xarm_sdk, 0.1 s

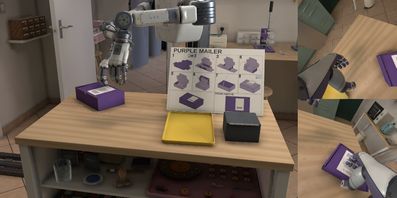R 521 192 101, -12 6 -99, 97 22 -10, 53, tips 15 14 124, 21 81 126, 4 82 128, -12 81 122, -27 83 109. L 558 418 191, -35 -24 -90, -75 -51 43, 61, tips 15 -9 124, 21 -85 125, 4 -84 126, -13 -85 122, -28 -87 109. Base. Camera 1006 1580 541, -42 -84 -34, -89 45 -1
right.set_servo_cartesian([521.2, 191.9, 100.8, -174.1, -4.8, 102.2])
right.set_gripper_position(468)
right.move_thumb(15.1, 13.5, 124.4)
right.move_index(21.0, 80.6, 125.7)
right.move_middle(4.0, 82.0, 127.5)
right.move_ring(-12.4, 81.1, 121.7)
right.move_little(-27.3, 82.8, 109.3)
left.set_servo_cartesian([558.0, 417.6, 191.4, 154.7, -0.1, -55.7])
left.set_gripper_position(539)
left.move_thumb(15.2, -8.7, 124.3)
left.move_index(20.6, -84.9, 125.4)
left.move_middle(3.9, -84.1, 125.9)
left.move_ring(-12.8, -85.0, 121.9)
left.move_little(-28.1, -86.6, 109.4)
base.move(0.0, 0.0, 0.0)

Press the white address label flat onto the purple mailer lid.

right.set_servo_cartesian([536.0, 196.1, 95.4, -173.9, -4.9, 102.1])
right.set_gripper_position(462)
right.move_thumb(15.5, 13.3, 124.3)
right.move_index(20.7, 80.7, 125.6)
right.move_middle(3.9, 80.4, 125.9)
right.move_ring(-12.3, 80.8, 121.9)
right.move_little(-27.3, 82.9, 109.3)
left.set_servo_cartesian([557.9, 417.6, 191.2, 154.8, -0.1, -55.7])
left.set_gripper_position(555)
left.move_thumb(15.3, -7.7, 124.3)
left.move_index(20.6, -85.5, 125.3)
left.move_middle(3.9, -85.4, 124.8)
left.move_ring(-12.7, -85.6, 121.8)
left.move_little(-27.4, -88.4, 109.2)
base.move(-0.1, 0.1, 0.0)
